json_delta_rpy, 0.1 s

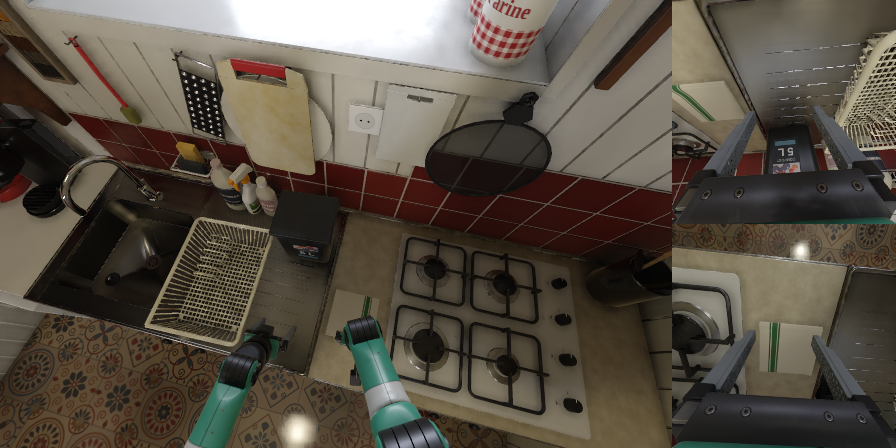R 336 -23 124, 0 0 -100, 0 100 0, 80. L 329 200 126, 48 0 -88, 0 100 0, 80. Base. Camera 261 15 975, 44 11 -89, 23 -97 0

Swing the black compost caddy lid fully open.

{"base": {"forward": 0.8, "left": -0.8, "turn_left": -0.4}}
